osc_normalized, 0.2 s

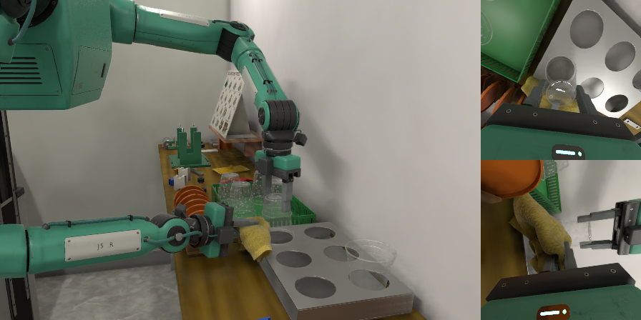R 464 3 92, 87 45 -17, 15 8 98, 12. L 527 36 138, 0 0 -100, 49 -87 0, 59. Base. Camera 347 -817 452, 11 97 -23, 99 -11 0

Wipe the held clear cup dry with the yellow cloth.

[0.015, -0.025, 0.024, 0.000, 0.000, 0.000, 0.86, 0.001, -0.004, 0.000, 0.000, 0.000, 0.000, -0.02, 0.000, 0.000, 0.000]
